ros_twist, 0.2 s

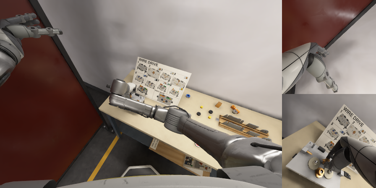R 644 51 127, 0 -2 -100, 86 -51 1, 2, tips 16 36 134, 18 61 135, 7 48 68, -11 46 60. L 552 291 634, 83 -56 -10, -56 -82 -7, 104, tips 9 10 133, 25 -112 135, 6 -113 135, -11 -113 131. Base. Camera 131 -1 781, 62 -3 -78, -5 -100 0

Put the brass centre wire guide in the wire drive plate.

right_twist: {linear: {x: 0.000, y: -0.001, z: -0.026}, angular: {x: 0.00, y: 0.07, z: 0.00}}
right_gripper: {position: 0.000}
right_thumb: {thumb_x: 0.005, thumb_y: -0.001, thumb_z: -0.004}
right_index: {index_x: 0.000, index_y: 0.000, index_z: 0.000}
right_middle: {middle_x: 0.000, middle_y: 0.000, middle_z: 0.000}
right_ring: {ring_x: 0.000, ring_y: 0.000, ring_z: 0.000}
left_twist: {linear: {x: 0.000, y: 0.000, z: 0.000}, angular: {x: 0.00, y: 0.00, z: 0.00}}
left_gripper: {position: 0.104}
left_thumb: {thumb_x: 0.000, thumb_y: 0.000, thumb_z: 0.000}
left_index: {index_x: 0.000, index_y: 0.000, index_z: 0.000}
left_middle: {middle_x: 0.000, middle_y: 0.000, middle_z: 0.000}
left_ring: {ring_x: 0.000, ring_y: 0.000, ring_z: 0.000}
cmd_vel: {linear: {x: 0.000, y: 0.000}, angular: {z: 0.00}}
